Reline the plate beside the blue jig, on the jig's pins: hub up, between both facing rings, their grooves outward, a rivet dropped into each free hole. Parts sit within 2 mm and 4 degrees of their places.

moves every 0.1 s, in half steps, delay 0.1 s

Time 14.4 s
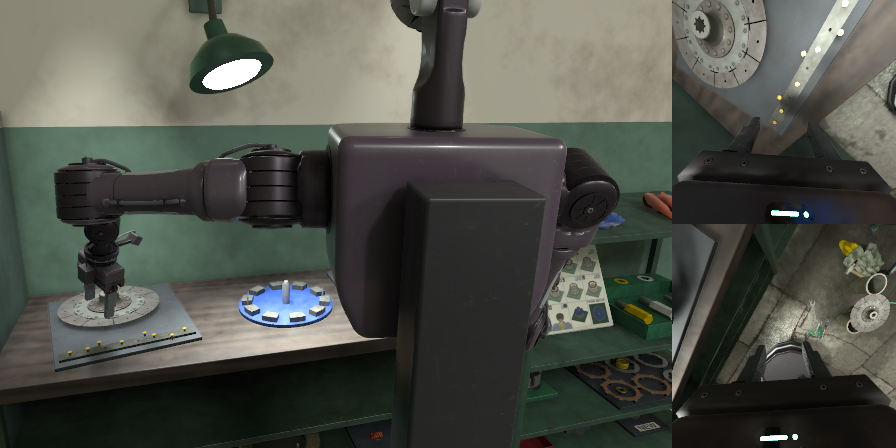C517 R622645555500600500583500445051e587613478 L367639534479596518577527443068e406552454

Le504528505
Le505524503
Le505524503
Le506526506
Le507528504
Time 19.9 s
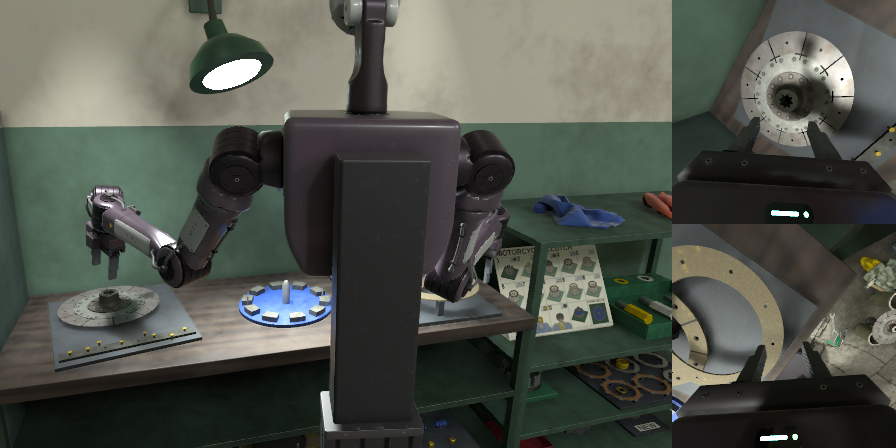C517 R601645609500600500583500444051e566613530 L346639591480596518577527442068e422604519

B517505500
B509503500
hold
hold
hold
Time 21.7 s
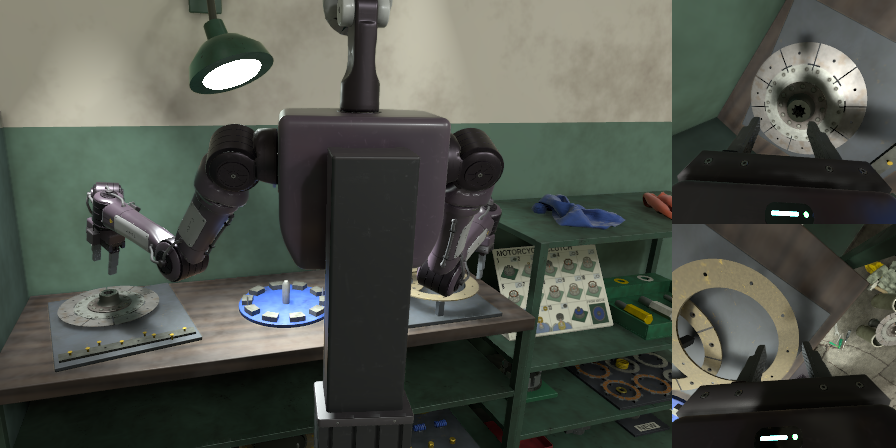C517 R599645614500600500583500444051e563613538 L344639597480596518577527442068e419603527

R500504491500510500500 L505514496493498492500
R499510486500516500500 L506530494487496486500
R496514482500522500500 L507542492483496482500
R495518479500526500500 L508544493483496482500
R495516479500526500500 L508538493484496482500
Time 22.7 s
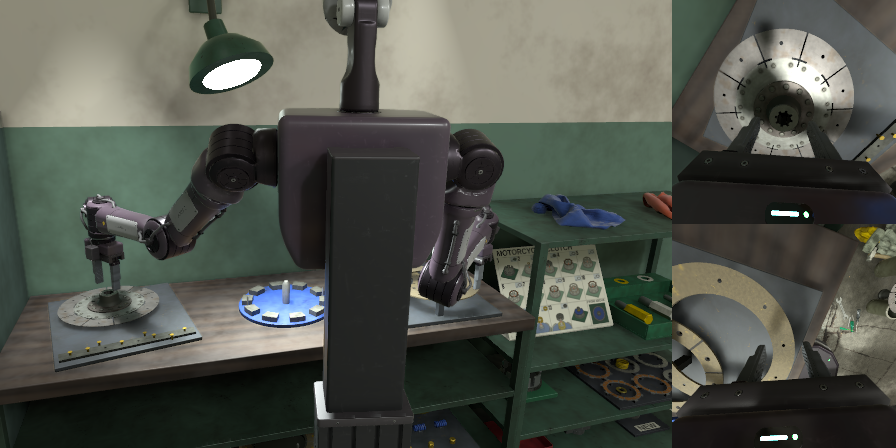C517 R597650609500600500564500423051e562616530 L346652595500600500582500443068e411594533

hold
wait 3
R497506496 L501508498
R493514492 L501518498
R493524492 L502532496
R497532494502498501500 L504542497
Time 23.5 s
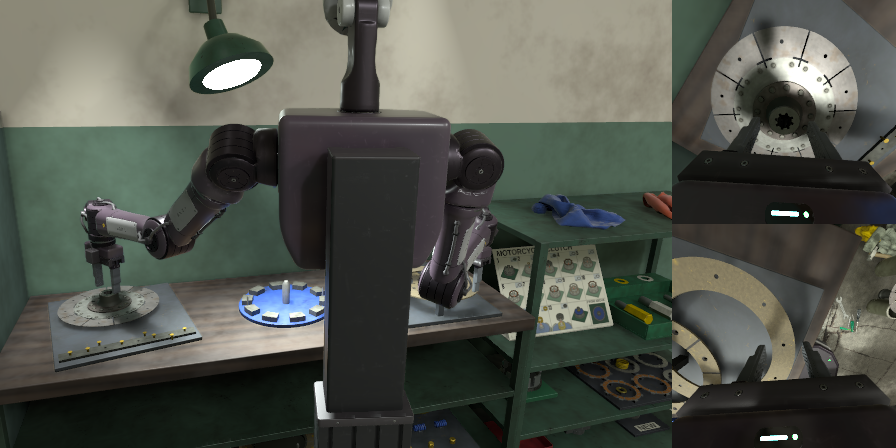C517 R596653608500600500564500424051e562616529 L346655595500600500582500443068e411594533

R500530496 L504538497
R501522498 L503522499
L503508499
R501502498
hold
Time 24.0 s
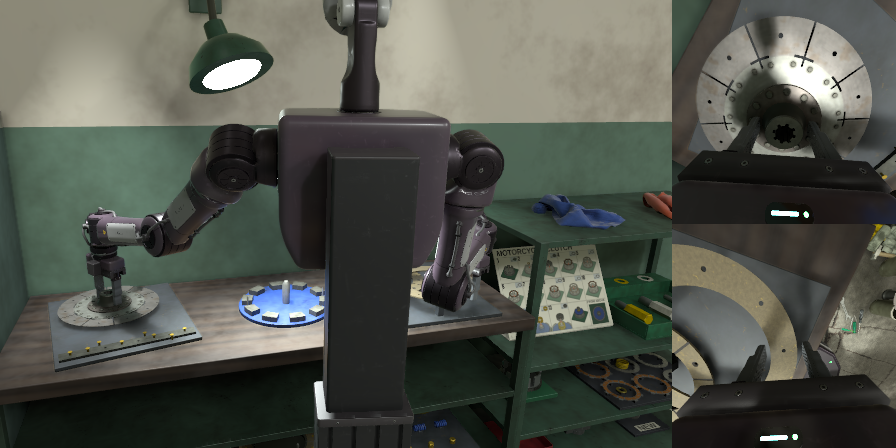C517 R595658607500600500565500424051e564617526 L346663595500600500582500443068e409592533

R501498498499500502475 L502496496500500500466
hold
hold
hold
hold
hold
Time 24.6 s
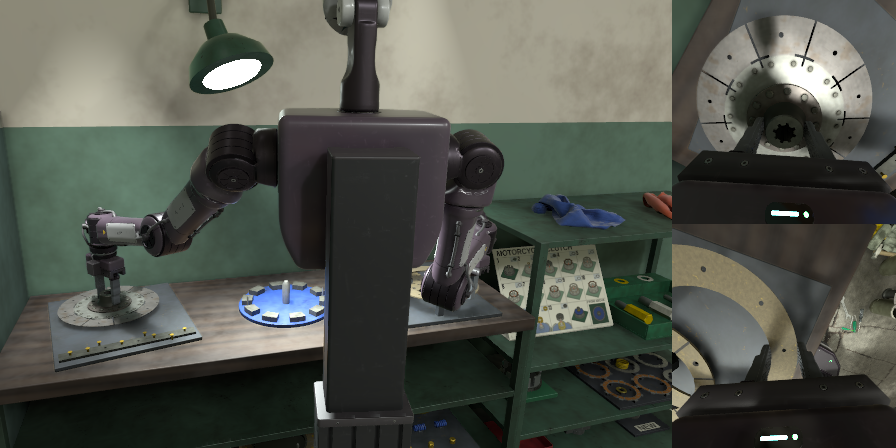C517 R595658607499600500565500424037e563617527 L346663595500600500582500443049e409592533

hold
hold
R502496496 L504492497
R502482496e503482504 L504480497e501480503
R503464499e503464504 L503460499e498460504
R503452499e502456505 L501440498e498452504
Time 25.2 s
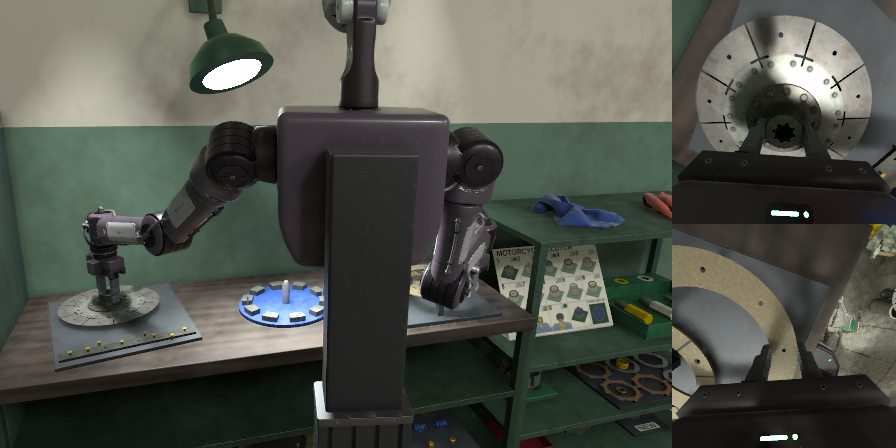C517 R595655607500600500565500424036e563616527 L346662595500600499582499443048e410592533

R505448496e499456506 L502430496e501458503
R505454496e502458505 L505438496e499456502
R504462497e505460503 L504450497e495452504
R501474498e508460498 L504466497e495452504
R501488498e507476499 Le494466506
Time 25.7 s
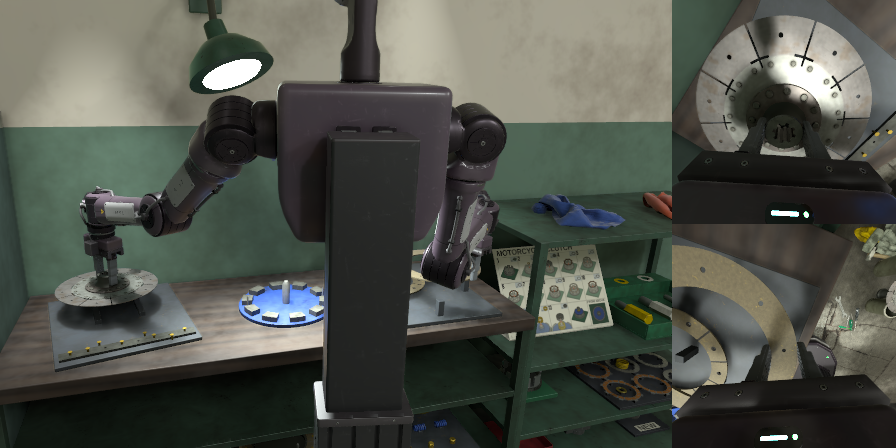C517 R595643607500600500565500424036e563602527 L346648595500600500582500443048e410578533

Re504492500
L504490497
hold
hold
R491498500502496501500
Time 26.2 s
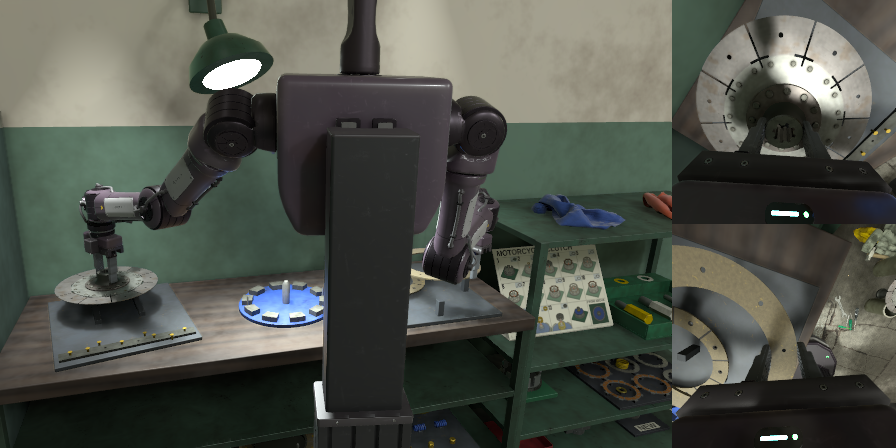C517 R595643607500600500565500424036e563601527 L346648595500600499582500443048e410577533

R476500503502488501500
R454502509500478500500
R433504514500472500500
R422506517502466501500
R418506517502464501500
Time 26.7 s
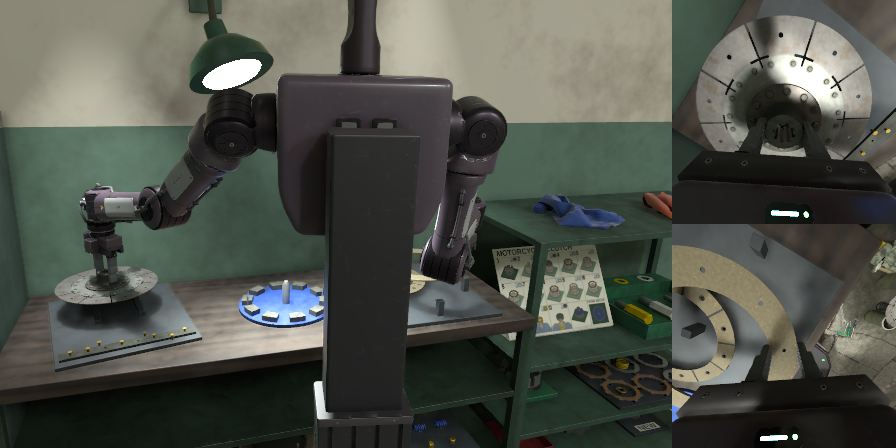C517 R583643610500600500578500437036e562601526 L346648595500600499582500443048e410577533

R418506517502464501500
R418506517502464501500
R415506518499462502500
R415504518499462502500
R409504517501464503500
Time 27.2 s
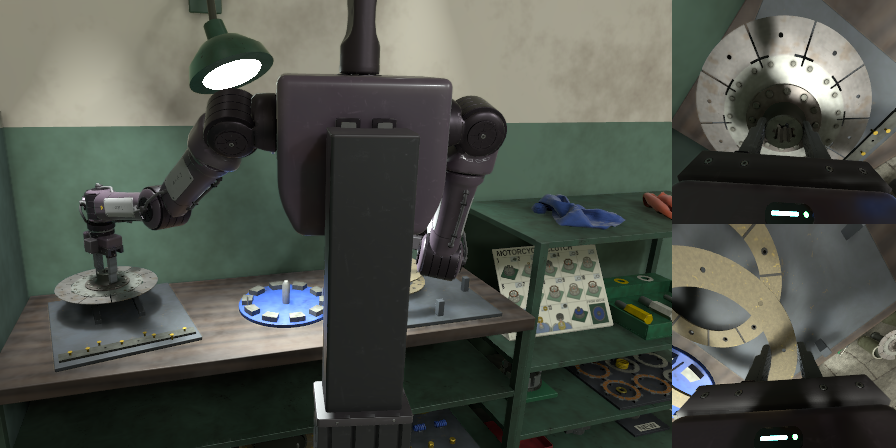C517 R559646616500600500595500468036e560600528 L346647595500600500582500443048e410577533

R403504516502464501500
R400502512502466501500
R401502510501468503500
R400502507501470503500
R399500506502470501500e478476549
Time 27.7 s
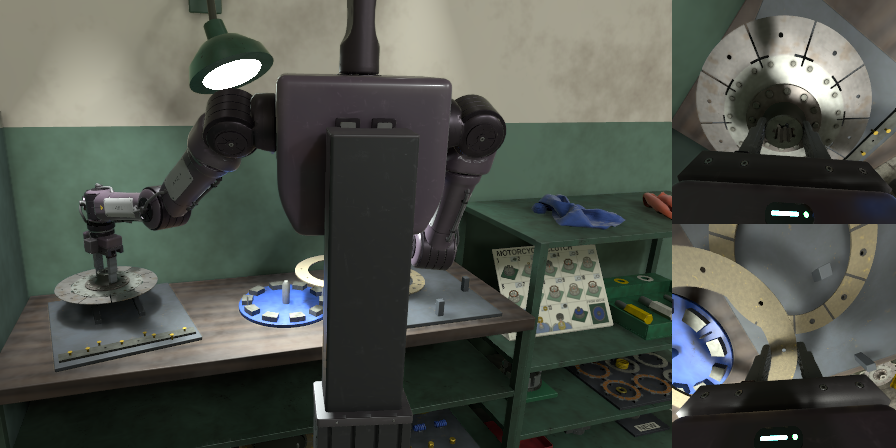C517 R531647620500600500600500501036e556598535 L346648595500600500582500443048e410577533

R400500505500472500500e474472552
R398498504499474502500
R399498502501476503500
R406500501501476503500
R427510501501480503500
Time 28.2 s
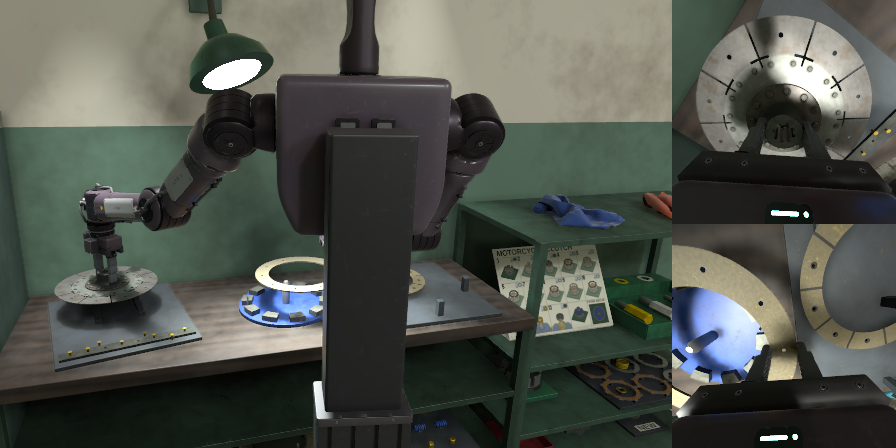C517 R503648622500600500597500526036e549591546 L345648595500600500582500443048e410577533

R452522501501486503500
R478532499
R496534498
R504530497
R503524495 L505490496
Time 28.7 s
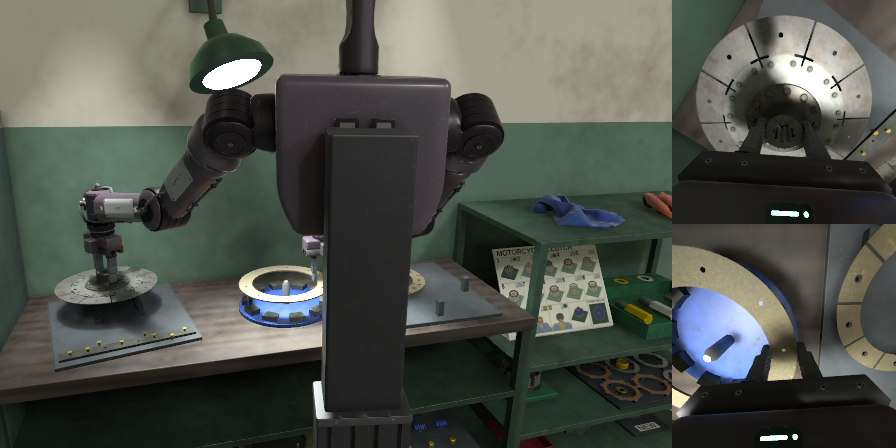C517 R493657623500600500594500534036e546586553 L346648595500600499582500443048e410578533

R503512495
hold
R504496497500500500500
hold
hold
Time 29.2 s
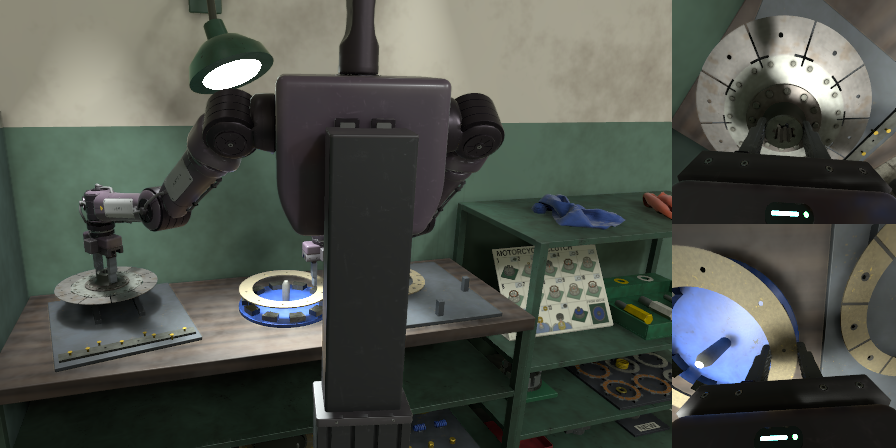C517 R493659622500600500594500534036e547585554 L346648595500600500582500443048e410578533

hold
hold
R503496495
R506494494
hold
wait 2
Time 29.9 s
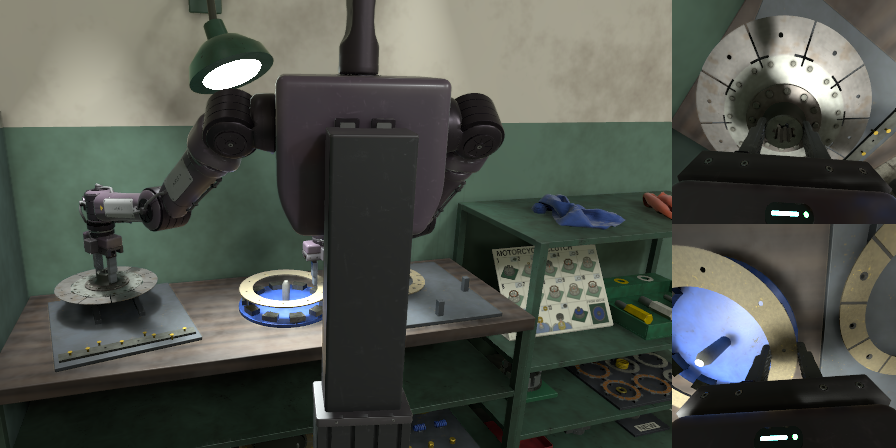C517 R493658622500600500594500534036e547586553 L346648595500600499582500443048e410577533

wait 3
R503504499
R504512502
R504514500499500502500
R503512499
R502514496
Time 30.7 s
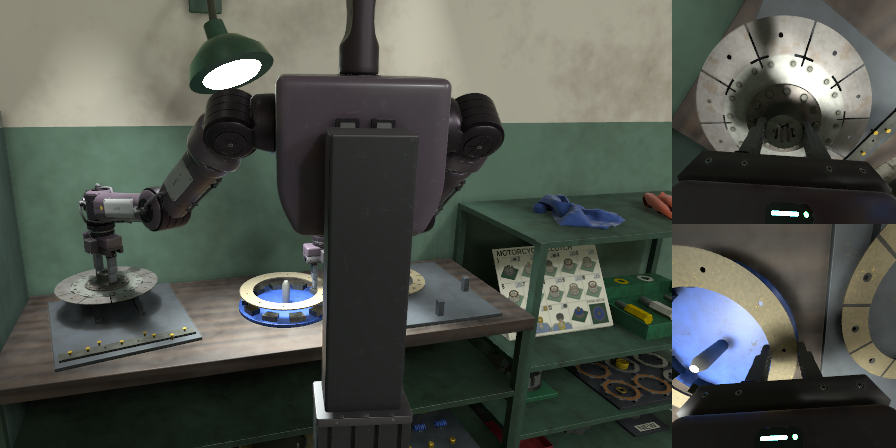C517 R493661623500600500594500534036e546585555 L346648595500600500582500443048e410577533

R502518496
R502526496
R502532496
R503524499
hold
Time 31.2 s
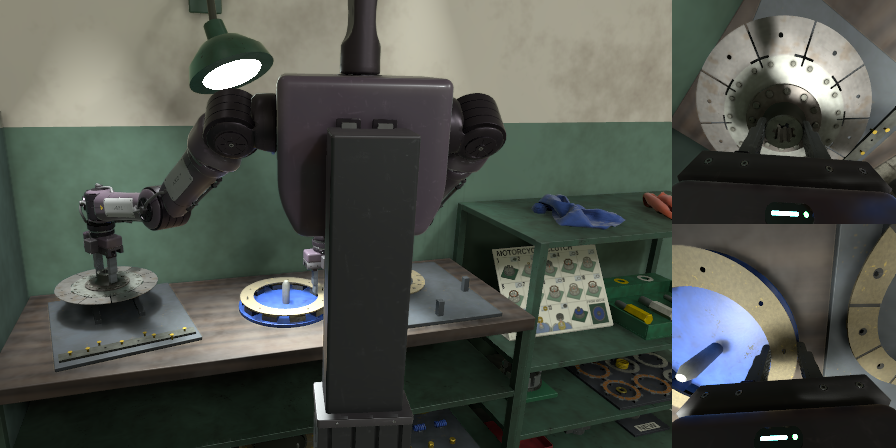C517 R494666623500600499594501534036e545583556 L346648595500600500582500443048e410577533

hold
hold
R500496500502500501510 L517490498
R500496500502500501509 L533486502
L560484507
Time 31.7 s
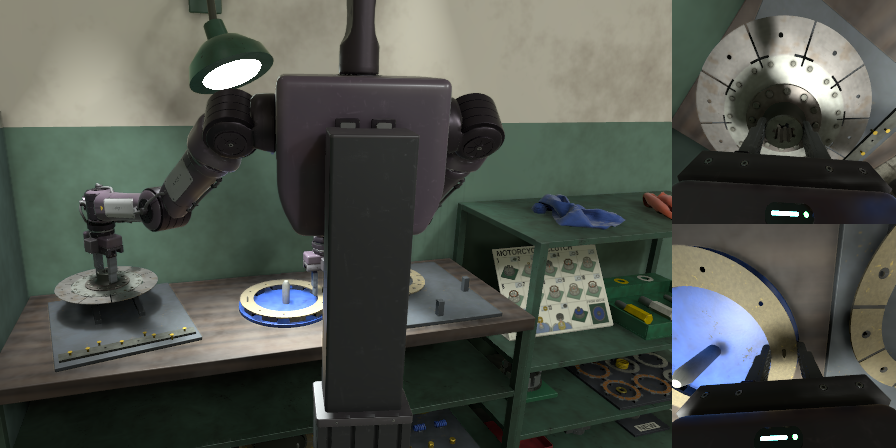C517 R493666623500600499594500534036e545583556 L346647595500600500582500443048e411578533

L581480510502502501500
L598484512
L602486512500502500500
L607488513500504500500
R506494494 L607488513
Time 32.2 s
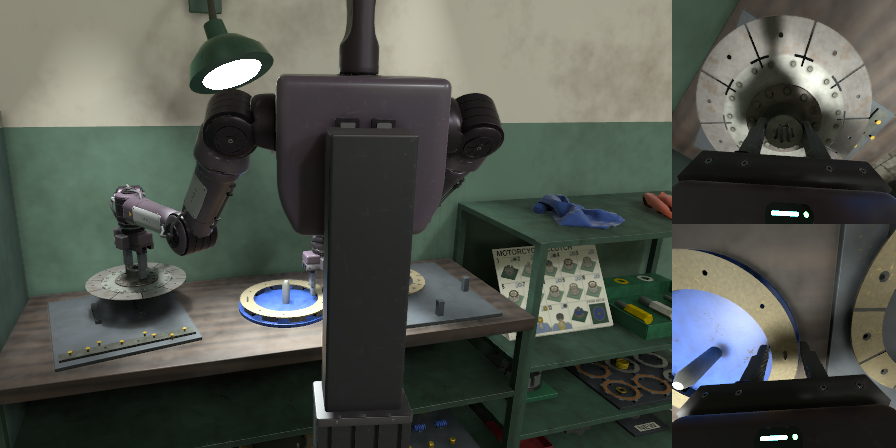C517 R493667623500600499594501534045e545583557 L368645598500600500582500442048e426591529

R503484495 L607490513501504498500
R503470495 L609492514
R500448496 L608492515500502500500
R505434496500500500506 L606490514500504500500
R515438501500502500500 L606490514
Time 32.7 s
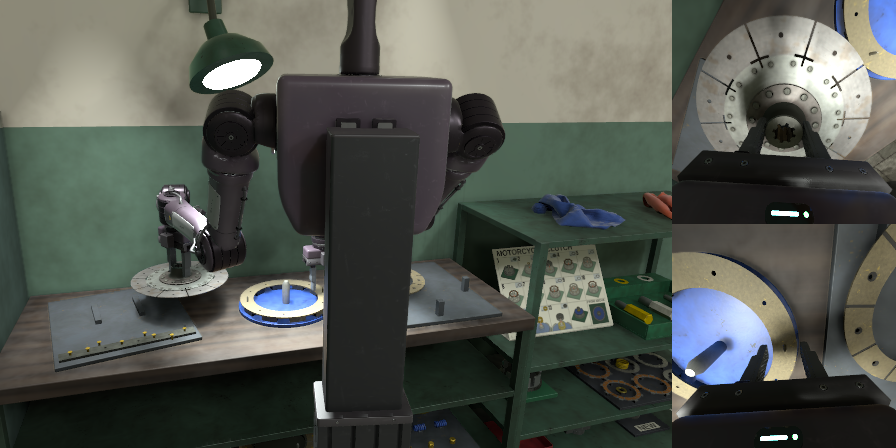C517 R493658623500600500594500534045e546585554 L400644603500600500580500440048e444598524

R533452506500504500500 L607490513500504500500
R559474516500508500500 L607492513
R584492525500512500500 L606492514500504500500
R599498531500514500500 L606492514
R603498533500516500500e538496518 L606490514
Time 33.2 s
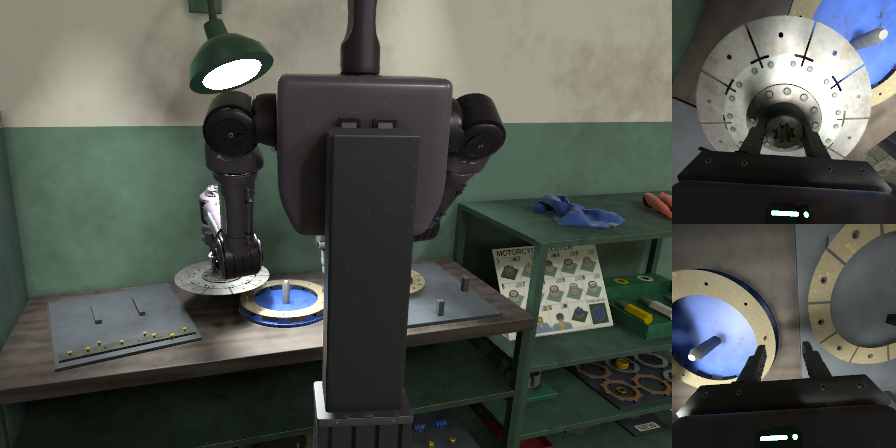C517 R505650627500600500596500528051e550588552 L425644607500600500578500438048e451600521

R603500533500516500500 L604490513500504500500
R603498533500516500500 L605490512
R603498533500514500500 L602490512
R603498533500514500500 L596492511503504499500
R502498496500500500500 L502492496500500500500
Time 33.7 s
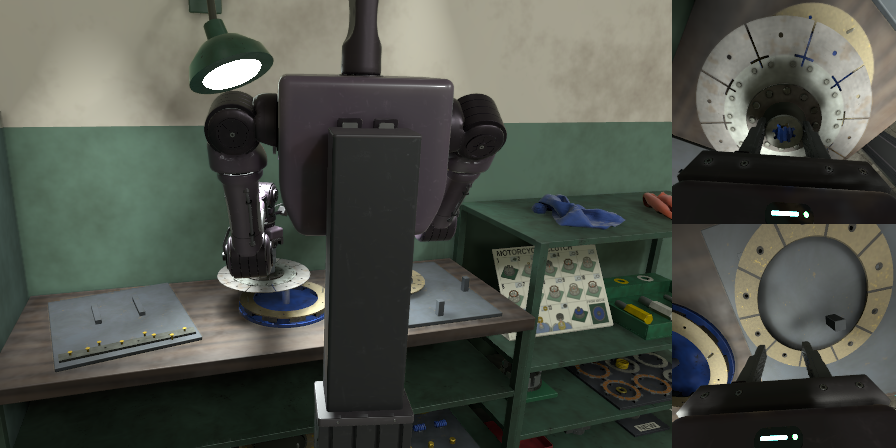C517 R533650637499600499599501514051e560587555 L454644611500600499577500436048e457600521

hold
hold
L495494497
hold
hold
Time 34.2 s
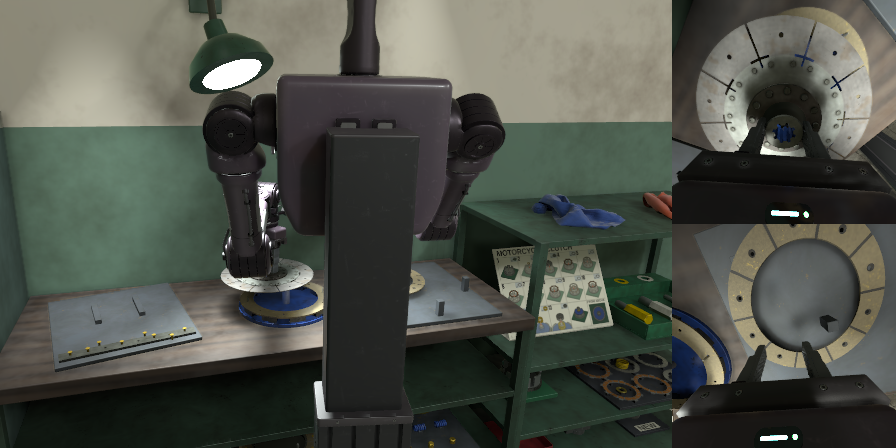C517 R533650637500600499599500514051e560588555 L454644611500600499577500436048e457600521

R510498499
R517496502500502500500
R536496508500506500500
R559498516502510501500
R578500524502512501500
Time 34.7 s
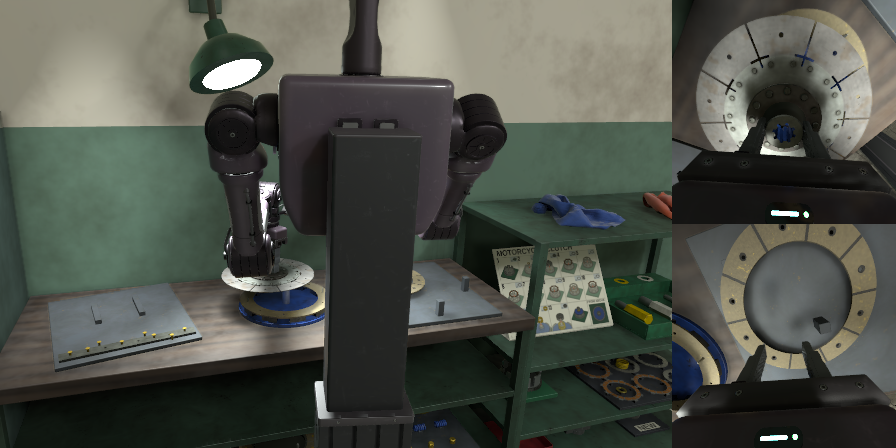C517 R537650639500600499599501512051e562587556 L454644611500600499577500436048e457600521

R591500529500512500500
R593498530500512500500
R592500527501514498500
R578500524501512498500
R559504516500508500500
